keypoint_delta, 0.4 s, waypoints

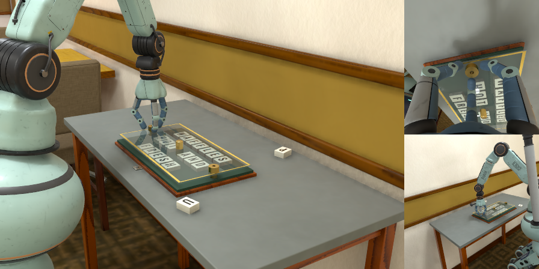R -153 449 1327, 1 100 0, 98 -1 -21, 37, tips 0 -27 147, 23 13 147, -23 13 147. Base. Camera 498, 0 34 94, 100 0 0

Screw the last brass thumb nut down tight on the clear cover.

R501500500510500446487500554t500500500i500500500m500500500 B500500500
